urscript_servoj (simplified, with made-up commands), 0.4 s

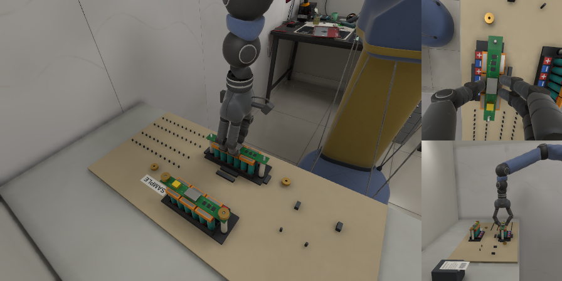R joints 108 58 -121 102 -73 5 139, 729 -472 110, 0 -1 -100, 99 -12 0, 27, tips 0 -25 176, 15 25 178, -15 24 178. Torso joints 712. Base. Camera 1147 -312 529, -64 -37 -67, -46 88 -5
servoj([1.8786, 1.0135, -2.1148, 1.7828, -1.2660, 0.0856, 2.4336])
rq_move(209)
set_thumb([0.000, -0.025, 0.176])
set_index([0.015, 0.025, 0.178])
set_middle([-0.015, 0.024, 0.178])
set_torso([0.712])
set_base([0.000, 0.000, 0.0000])

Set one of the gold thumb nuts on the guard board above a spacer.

servoj([1.8818, 1.0140, -2.1128, 1.7840, -1.2700, 0.0875, 2.4341])
rq_move(200)
set_thumb([0.000, -0.029, 0.176])
set_index([0.015, 0.027, 0.178])
set_middle([-0.015, 0.026, 0.178])
set_base([0.000, 0.000, -0.0001])
